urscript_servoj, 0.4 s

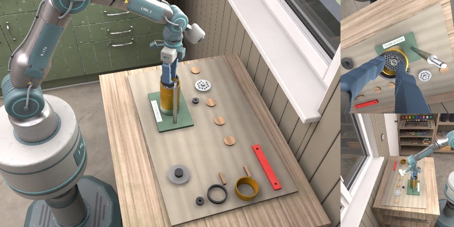R joints -21 28 98 -4 58 49, 540 176 206, -4 -8 -100, 44 89 -9, 31. Torso joints 200. Base. Camera 492 -837 1182, 3 64 -77, 100 -4 0
servoj([-0.3601, 0.4942, 1.7078, -0.0692, 1.0070, 0.8579])
rq_move(168)
set_torso([0.200])
set_base([0.000, 0.000, 0.0000])

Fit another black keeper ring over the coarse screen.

servoj([-0.3622, 0.5055, 1.7119, -0.0747, 0.9945, 0.8639])
rq_move(151)
set_base([0.000, 0.000, 0.0001])
